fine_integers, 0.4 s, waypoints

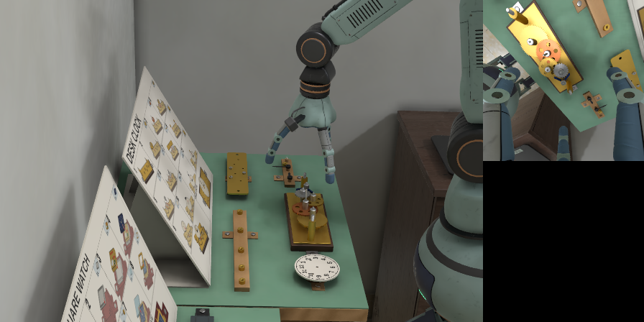R 279 -93 919, 0 0 -100, 45 -90 0, 142, tips 0 -81 147, 70 40 147, -70 40 147. Base. Camera 469 1387 1687, -3 -89 -46, -100 1 4
27927,-9278,91864,-30571,-7189,19,14210,0,-8083,14690,7005,4022,14706,-6981,4028,14708,0,0,0

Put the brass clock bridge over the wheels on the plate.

30398,-11313,92864,-29104,-11797,16,11095,0,-6480,14608,5276,3058,14617,-5256,3068,14621,62,-79,-7
